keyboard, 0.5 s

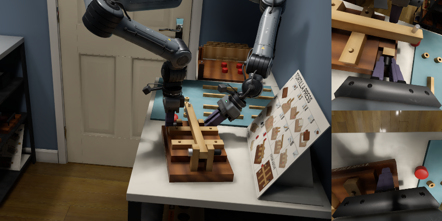R 51 712 1307, -1 100 0, -10 0 99, 0. L 195 710 1321, -69 72 -7, -10 0 100, 19. Base. Camera 759, 2 45 89, 100 -5 0

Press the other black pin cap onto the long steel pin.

R> a3 L> d2 z13
